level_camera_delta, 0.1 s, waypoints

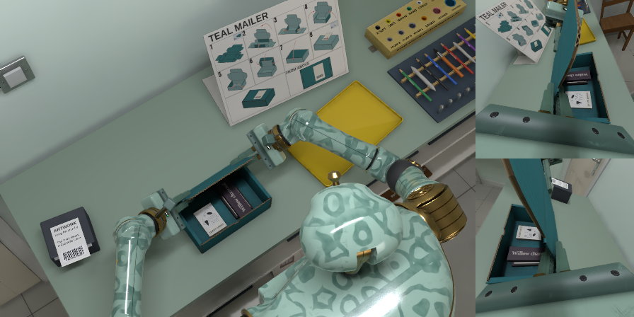R -12 1435 720, -81 51 -29, -54 -46 71, 7. L -138 1409 613, 54 50 68, 50 46 -73, 6. Base. Camera 1570, -1 89 46, 100 1 0

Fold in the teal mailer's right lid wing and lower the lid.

R506508491514500511499 L509513488514500511499 B500500500
